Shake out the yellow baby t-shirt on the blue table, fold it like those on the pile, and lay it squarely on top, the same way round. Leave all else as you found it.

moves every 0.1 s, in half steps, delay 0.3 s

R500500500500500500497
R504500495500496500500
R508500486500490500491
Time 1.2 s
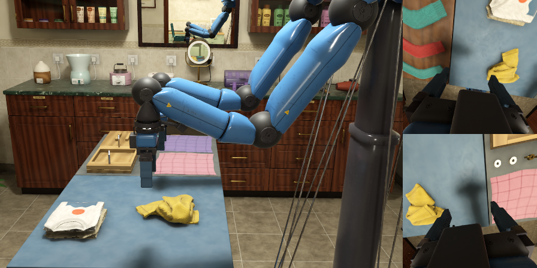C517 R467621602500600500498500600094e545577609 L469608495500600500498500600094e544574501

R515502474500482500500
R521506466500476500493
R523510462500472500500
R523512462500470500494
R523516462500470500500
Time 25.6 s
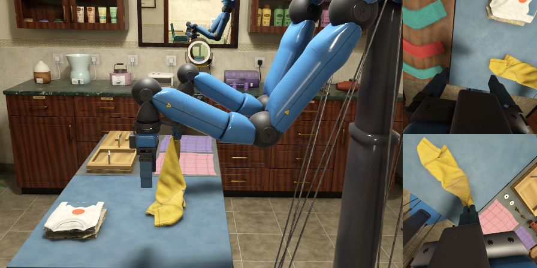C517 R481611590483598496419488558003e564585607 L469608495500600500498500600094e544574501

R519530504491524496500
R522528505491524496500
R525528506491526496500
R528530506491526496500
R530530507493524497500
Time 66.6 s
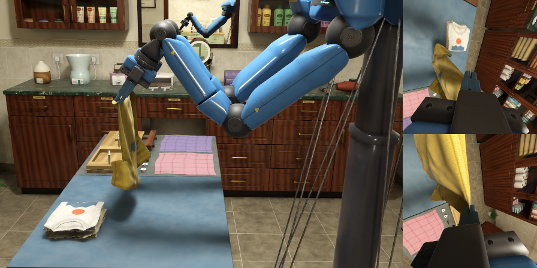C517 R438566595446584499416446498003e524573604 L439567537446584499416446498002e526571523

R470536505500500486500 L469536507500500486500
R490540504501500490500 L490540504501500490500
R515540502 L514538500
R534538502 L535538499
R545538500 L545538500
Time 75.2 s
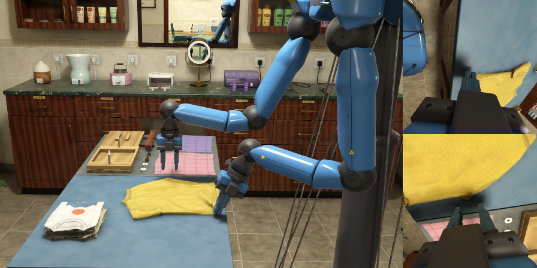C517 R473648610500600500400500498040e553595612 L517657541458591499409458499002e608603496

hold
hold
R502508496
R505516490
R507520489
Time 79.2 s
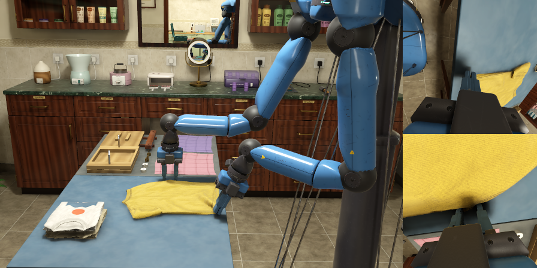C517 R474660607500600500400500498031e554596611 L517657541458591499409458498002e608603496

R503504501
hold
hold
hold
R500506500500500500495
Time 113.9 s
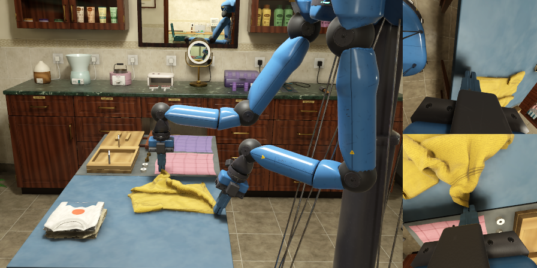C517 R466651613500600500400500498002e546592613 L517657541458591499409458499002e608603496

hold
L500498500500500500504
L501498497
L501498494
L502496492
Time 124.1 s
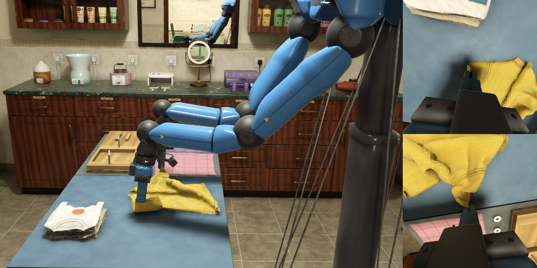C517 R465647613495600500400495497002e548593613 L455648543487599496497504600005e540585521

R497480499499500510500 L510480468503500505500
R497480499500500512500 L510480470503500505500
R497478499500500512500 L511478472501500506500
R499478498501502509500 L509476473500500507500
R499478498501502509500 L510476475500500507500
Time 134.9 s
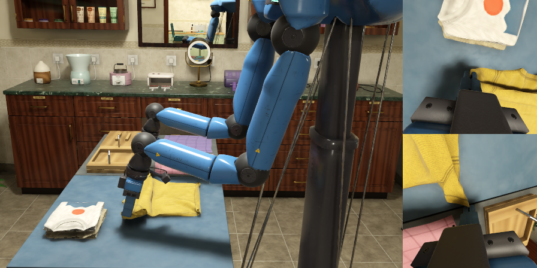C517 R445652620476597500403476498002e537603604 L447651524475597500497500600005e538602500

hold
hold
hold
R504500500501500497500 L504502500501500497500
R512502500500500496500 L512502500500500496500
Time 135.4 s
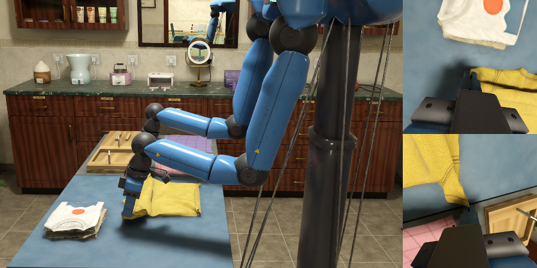C517 R445652620476597500403476498002e537603604 L447651524475597500498500600005e538602499

R519504500500500493500 L519504500500500493500
R523506500500500493500 L523506500499500491500
R525504499499500491500 L525506499499500491500
R526504500501500490500 L523504500501500490500
R520504502500500493500 L519504500502500492500
R513504499500500496500 L513504499501500494500
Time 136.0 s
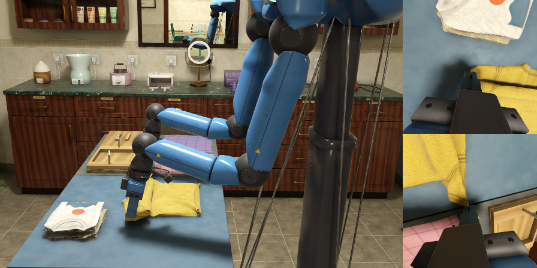C517 R449653620481598500402481498002e539603604 L452653524481598499498500600005e539602499

R507502500500500496500
hold
R500500500
hold
hold
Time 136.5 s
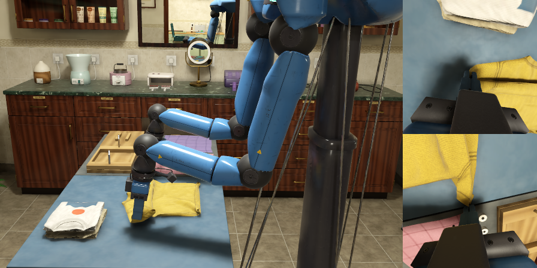C517 R453654620486599500401486498002e539603604 L455654524486599500498500600005e539603499

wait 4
R500500500501500502512 L499500498499500498513
R500500500501500502518 L500500496500500500519
R501500502500500500500
R500498504 L502498496
R501490509 L501492494
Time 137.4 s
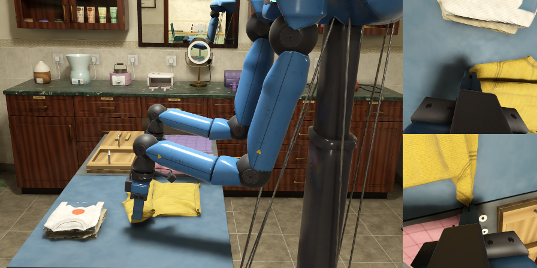C517 R453654620486599500401486498011e540603604 L455654523486599500498500600010e539602499

R500482512500500500504 L500482493
R498466508 L499466494
R496456505 L498456497
R498468504 L499470498499500498503
hold
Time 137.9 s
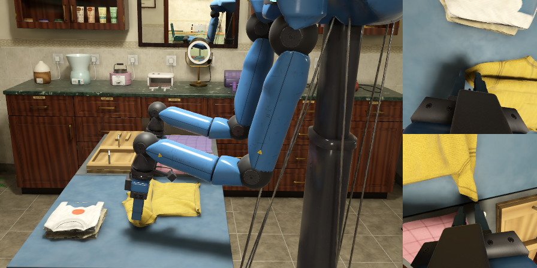C517 R453650622486599500401486498024e539603604 L455650522486599500498500600024e539603498

L498498501
hold
hold
hold
R499496494499502498500 L497496502500506500500
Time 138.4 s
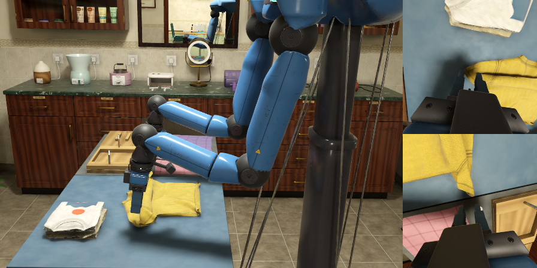C517 R453646622486599500401486498024e537603605 L455646522486599500498500600027e538602499

R494492487500504496503 L494492506499514498500
R492488479500506496500 L490488511500522496500
R490486476500508496500 L488486515499528494500
R490484473500508493500 L487484517497530492500
R490486473500508493500 L488486519497528492503
R490488473499508494500 L488486519499528494500
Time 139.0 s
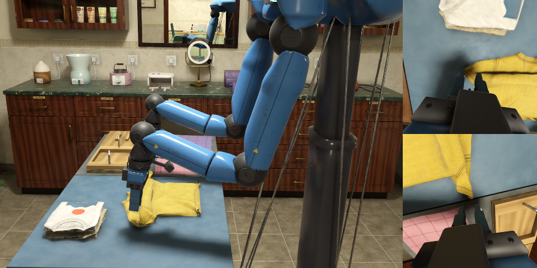C517 R452644619489599500401489501025e534602604 L453644524489599501510500599027e534601500

R490488473499508494500 L490488518499530494500
R492490472500508493500 L490490518499530494500
R492492472500508493503 L487492517499530494500
R493494474499510494500 L487496517499530494500
R491496475499508494504 L488496519499528494500
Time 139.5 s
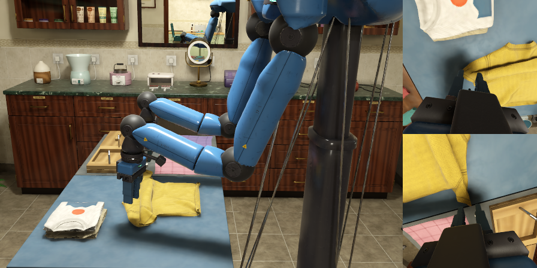C517 R449640612495600500401495509027e528601603 L450640529495600501538501593030e526598503

R490498473500506496500 L489498521498528497500
R492500472499506498500 L489498521500530500503
R492500472498508501500 L489500521501530502500
R491500475500508500500 L489500521500530500500
R491502475500506500500 L489502521500530500500
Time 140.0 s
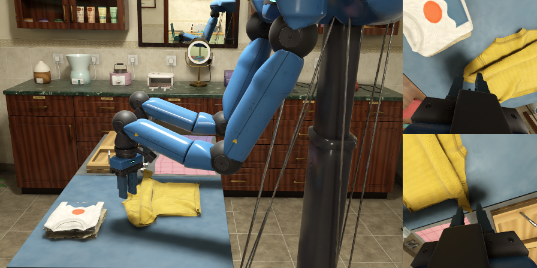C517 R446639604500600500401500517031e524599601 L447640534500600500562500579030e520595507

R493502474500506500503 L489502524500530500500
R492504472500506500500 L489502524500530500500
R493504474500506500500 L489504524500530500500
R493504474498506501500 L489506524500530500500
R493506474498506501500 L492506524501528502500
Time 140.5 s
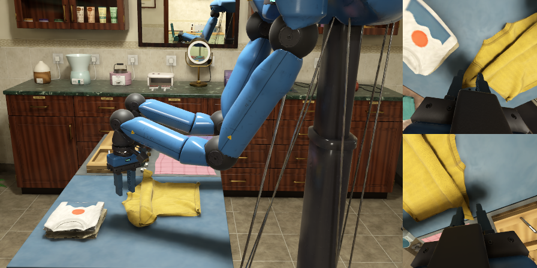C517 R444640597500600500403500523031e522598599 L443640540500600500582500557033e516593510

R494506480500506500500 L491504520501524502500
R496504486500504500500 L494504513500516500500
R497502492 L497502507500508500500
hold
hold
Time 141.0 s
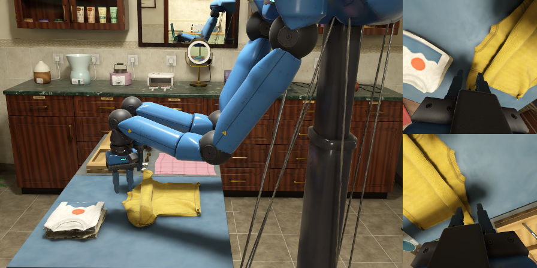C517 R442642590500600500404500529034e520598598 L441642546500600500594500535033e513591513

hold
R500506496499500498500 L501506502502500499500
R499512491500500496497 L502512503502500496500
R498518485500500496500 L504518502501500494500
R496522482499500494500 L505522504503500493497
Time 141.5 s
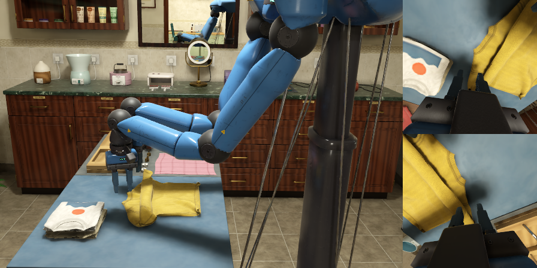C517 R442642589501600500404501529034e520598597 L441642547500600501595500533033e513591513

R498524482497500492500 L505524504503500493500
R500524486497500492495 L507524503502500492500
R503526489497500495500 L507526503502500492500
R502526492497500495500 L507526503503500493500
R506526494 L507526503
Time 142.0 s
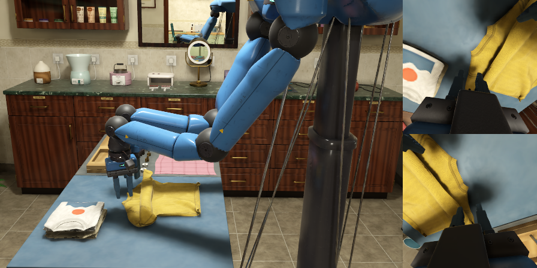C517 R441649585507600498405508529026e516596596 L442649548507600503594493533030e511589513

R508526495 L507526503
R510528496 L507528503
R509526499 L504528502
R504522500 L500522500
R502516499 L500514500
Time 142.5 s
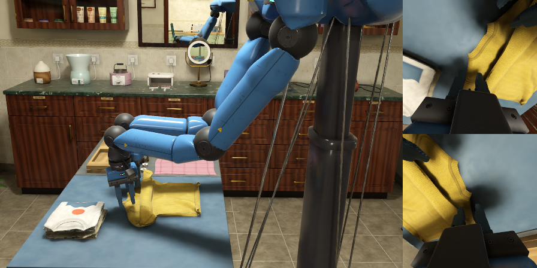C517 R443656583510599497405510529026e516596596 L443656548510599504594489532030e510589514

R500508500 L500508500
hold
hold
hold
R502500499500500500494 L503500501500500500493
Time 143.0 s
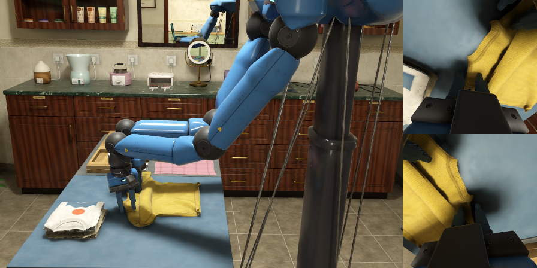C517 R444660583510599497405510529026e517596596 L443660548510599504594489532030e510589514

R504500500500500500489 L506500501500500500487
R506500499 L506500501
R506500499500500500484 L506500501500500500482
L506500501
R503500498500500500492 L506500501500500500495
R504500500 L504500502
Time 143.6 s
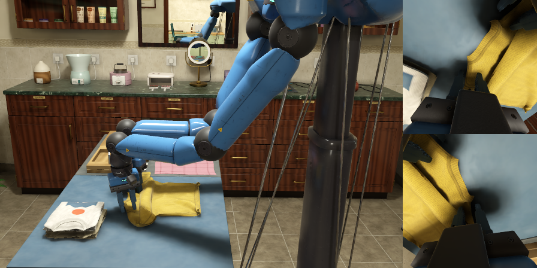C517 R444660583509600497405510529022e518597596 L444660549510599504594490532014e511589514

R504500500500500500495 L504500502500500500495
R504500500 L506500501
R505500497 L506500501
hold
hold
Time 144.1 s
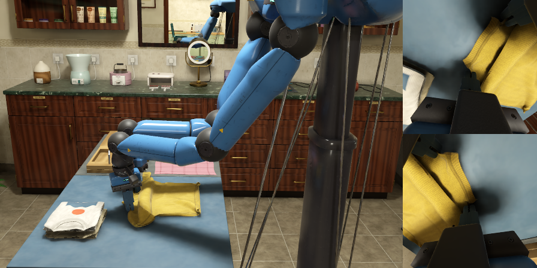C517 R445660583509600497405510529002e519597596 L445660549510599504594490533002e512590514

hold
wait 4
R497496502 L497494499
R495488503501498502500 L496486500498502501500
R492480505502496503500 L491478501496502505500
R487474506503496505500 L488474500496504505500
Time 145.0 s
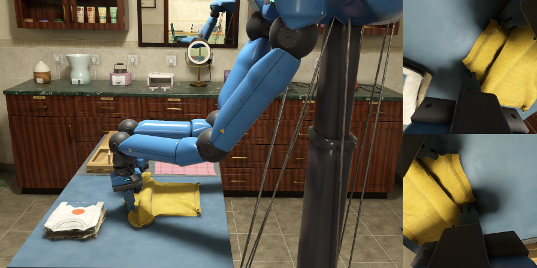C517 R446660583510599497405510529002e519597596 L446659549510599504594490533002e512590514

R485470507503496505500 L488472500496504505500
R487470506503496505500 L488470500497504507500
R485468507503496505500 L487468501499504506500
R486466508502496503500 L488468503499506503500
R486466508499496503500 L486466504499506503500
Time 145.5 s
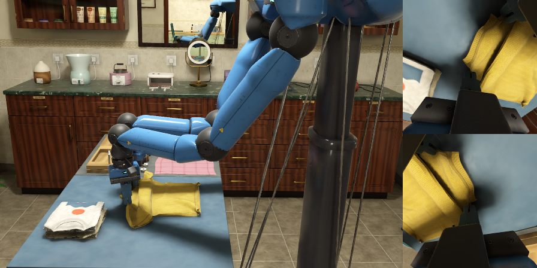C517 R442653584505600500403505525002e518597596 L443652549505600500595495530002e512590515

R486468508499494503500 L486468504499504503500
R486472508500494504500 L483470503500504504500
R484478508500496504500 L482476504500506504500
R479486508500496504500 L482488504499506506500
R476494510499494506500 L477496505499504506500
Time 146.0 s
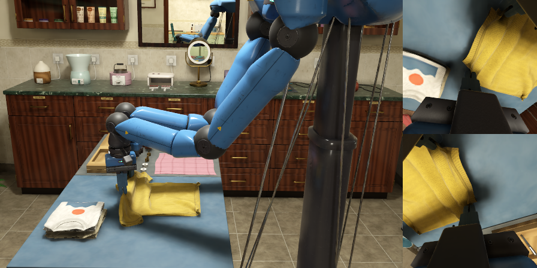C517 R438644586502600500402502521002e516596596 L439644550502600500597498525002e510588516

R471502511500494507500 L471502506500504507500
R469508510501494509500 L468506506501506509500
R476512508 L476512503
R484518505 L483518503
R489524505499500503500 L489526502
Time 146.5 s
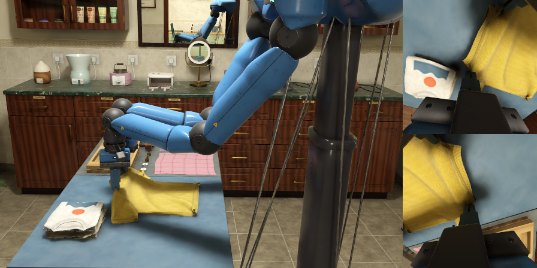C517 R431643589496600500401496516002e512594597 L432643552496600500598504520002e506585517

R490530504 L491530501
R492532503 L491530501
R491532501 L493532500
R493532500502500499500 L493532500
R496528500501500497500 L496528500500500500500
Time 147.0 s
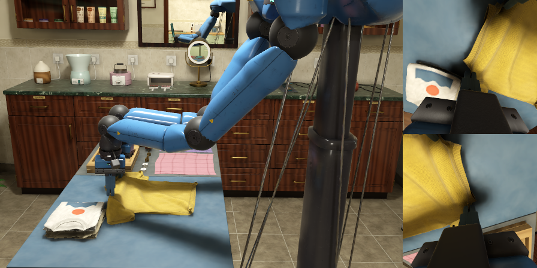C517 R428650590495600500401495515002e510593597 L428650552496600500598504520002e503582518

R497522499 L497522499499500498500
R497516499 L497516499
R500508500
L502502499
hold
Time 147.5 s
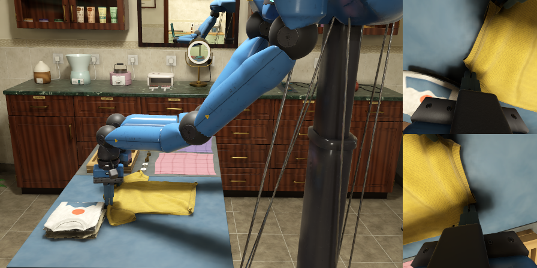C517 R426658590497600500401497516002e508592597 L427657552497600500598503520002e499579520

hold
R500500500500500500512 L500500500500500500512
hold
hold
hold
hold
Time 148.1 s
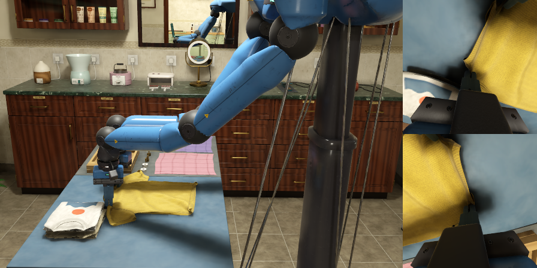C517 R427658590496600500401496516002e508592597 L427658552496600500598503520002e499579520

R499500498 L498500501
R497500499 L497500502
hold
hold
R500500500
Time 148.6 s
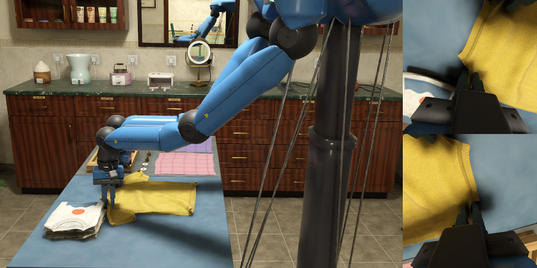C517 R426658590496600500401496515014e508591597 L427658553496600500598504520014e498578520

hold
R500500500 L500500500
R496502500499498503500 L494502501500504504500
R488502500500496507500 L486502504500506507500
R479502501501494509500 L479502504500506507500
R474500500501494509500 L474500504501504509500
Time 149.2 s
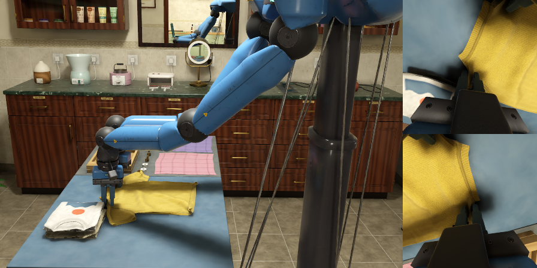C517 R425658590496600500401496515014e507591597 L426658553495600500598505519014e498578520

R474498500 L476500503
R479498501501500502503 L479498501499500503503
R487492501 L486492500
R496488500 L494488499
R498480501 L500482500
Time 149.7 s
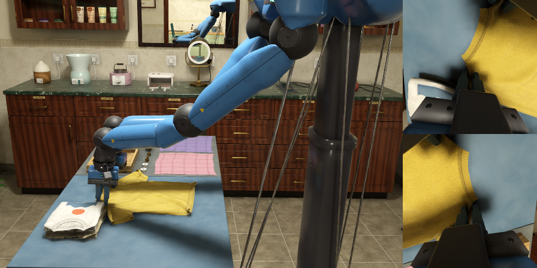C517 R419658590490600500401490512014e504589597 L420658554490599500598510516014e494573522

R500476500 L500476500
R500470500 L500470500
R500468500 L500468500
R500472500 L500472500
R500478500 L502478499
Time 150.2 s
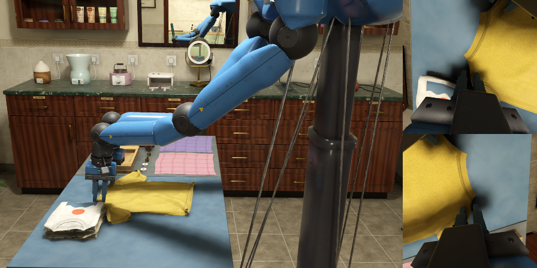C517 R419653590490599500401490512017e504589597 L419653554489599500598511516017e495574521

R500486500 L502486499
hold
L500500500
hold
R503500501
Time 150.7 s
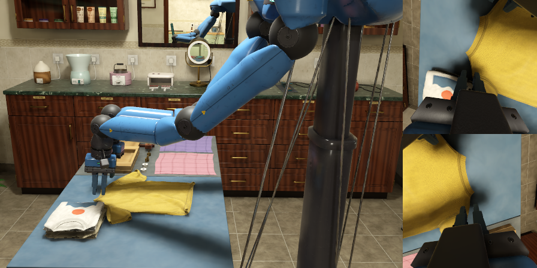C517 R418648590490599500401490512017e504589597 L419648554489599500598510516017e497576521

R512494500498504501500 L502494496502494499500
R524490501497510502503 L504486491502486499503
R539484499497518502500 L508480486502478499500
R548480498498522504504 L510478482503472501504
R553478498496522505500 L511478479503470501500
R554480497496524505500 L511478479502470499500
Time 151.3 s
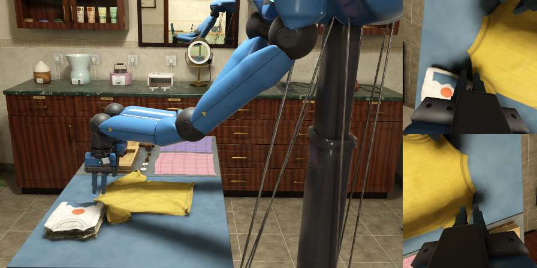C517 R423646591489599499403489519018e510593597 L419646552490600500596510526020e498578519

R552482496498524504500 L510478482503470498500
R549484495497522502500 L510482482503470498500
R549486495495524503500 L512484481502468499503
R549488495496524505504 L512484481502468499504
R551490494496522505500 L512488481503470498500
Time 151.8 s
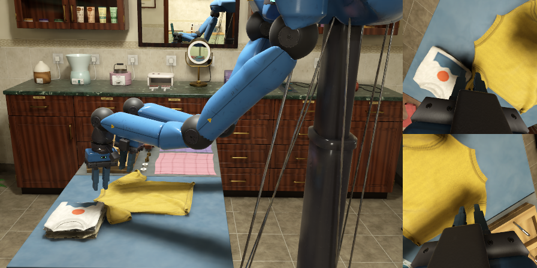C517 R438641590484599499410486541021e525599598 L422640547491600500585508552021e502582516

R548492494495522503505 L513490483504470500500
R547496492495524503500 L513494483503470501500
R546498490494524501500 L513498483502470499500
R545500486491524501500 L511500484503470498500
R546500483488524500500 L514500484505468497503
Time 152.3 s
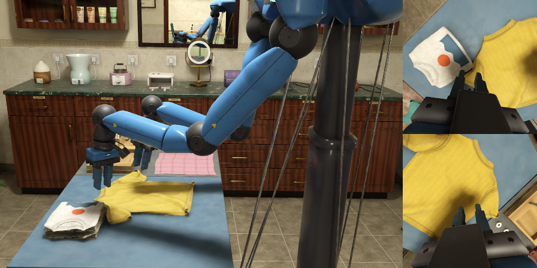C517 R451638588479598499422484561026e539603599 L426637541491600500566506575025e505586513

R546500479487524499500 L515500483503468498500
R545502474487524499500 L515500483503470498500
R545502470487524499500 L515502483503470498500
R544502465486524500500 L515502483502470496500
R545502462487524501500 L515502483502470496500
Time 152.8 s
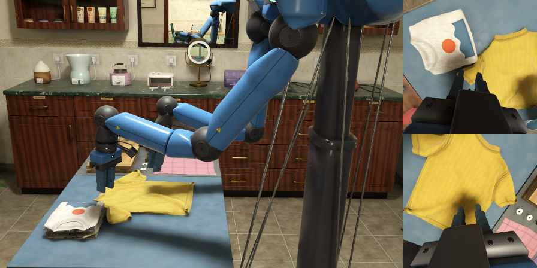C517 R464638583479597494438491578026e551604600 L429637537493600501541502591028e508589510

R543504459488522500503 L515504483503470498500
R542504455487522499500 L518504484503470498500
R541506453486524500500 L519504486503470498503
R542508450486524500500 L519506486503470498500
R541508448486524500500 L517508485503468498500
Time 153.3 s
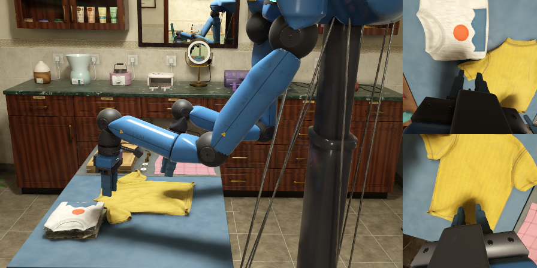C517 R475639572476596487458502591026e563604604 L434638532495600502513498599028e512592507

R542508446487524501500 L518510484503468498500
R540510444487524499500 L519510486503470498500
R540512440487524499500 L519514486505470497500
R537514439486522500500 L518514487503470498500
R530512450488518500500 L516512488503476498500
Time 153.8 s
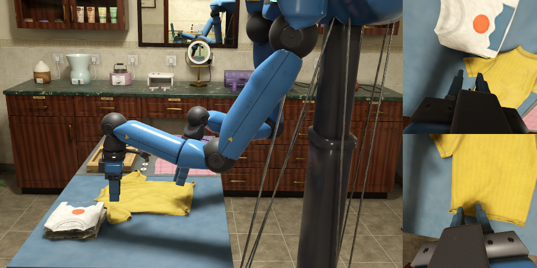C517 R487642557473594481480513597029e569603610 L439640528496600504483495598031e517595504

R521510466493514500500 L512508493502484499500
R510504482 L505504497500492500500
R504502495497502499500
R500500500 L500500500
hold
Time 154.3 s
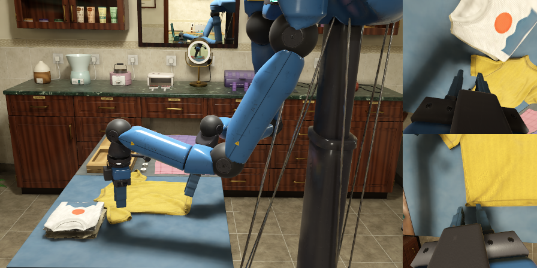C517 R494644546469593479495521598029e568602614 L442643526496600506464493593031e521597502

hold
hold
R493502497504500495500 L498502501502498499500
R484504493508500490500 L497506502502494499500
R476508489513502487500 L494512501500492500500
R473510486517502482500 L492514503500490500500
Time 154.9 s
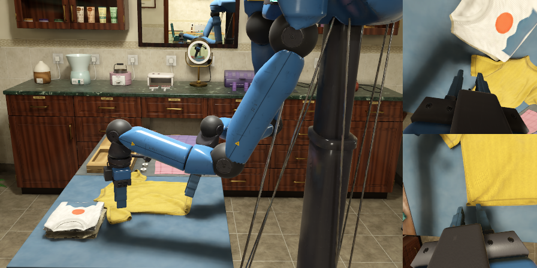C517 R494645546470593478495521598029e567603613 L442643526496600506464493593031e521597502

R473512486518502479500 L492516505502490499500
R478514488518502479500 L493518504503490501497
R486516492517502482500 L495518503503490501497
R491516496517502482500 L495518503502490499500
R494518499517502482500 L498520504502490499500
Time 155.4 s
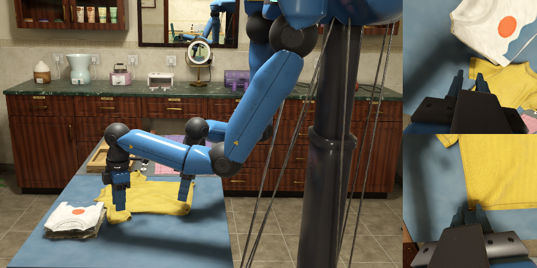C517 R487648543485598492499508600029e553604600 L440647527496600507457492590031e520596503

R498520501514502484500 L498522504500492500500
R503524501 L498524504500494500500
R504528500503500498500 L498524504
R507528500 L501526502
R510526501 L501526502
